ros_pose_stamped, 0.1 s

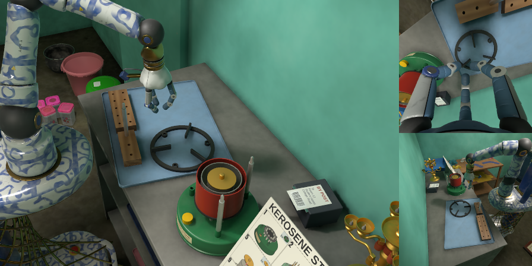R 453 24 252, 6 1 -100, 70 71 5, 20, tips 0 -18 146, 15 9 146, -16 9 147. Base. Camera 284 -960 1052, 22 70 -68, 96 -26 4
pose: {position: {x: 0.4529, y: 0.0238, z: 0.2520}, orientation: {x: 0.378, y: 0.925, z: 0.018, w: 0.026}}
gripper: {position: 0.0202}
thumb: {thumb_x: 0.0000, thumb_y: -0.0180, thumb_z: 0.1464}
index: {index_x: 0.0153, index_y: 0.0093, index_z: 0.1462}
middle: {middle_x: -0.0160, middle_y: 0.0092, middle_z: 0.1469}
base: {forward: 0.0000, left: 0.0000, turn_left: 0.000}

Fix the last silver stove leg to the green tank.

pose: {position: {x: 0.4311, y: 0.0520, z: 0.2478}, orientation: {x: 0.304, y: 0.952, z: 0.011, w: 0.021}}
gripper: {position: 0.0200}
thumb: {thumb_x: 0.0000, thumb_y: -0.0175, thumb_z: 0.1457}
index: {index_x: 0.0146, index_y: 0.0087, index_z: 0.1456}
middle: {middle_x: -0.0158, middle_y: 0.0093, middle_z: 0.1469}
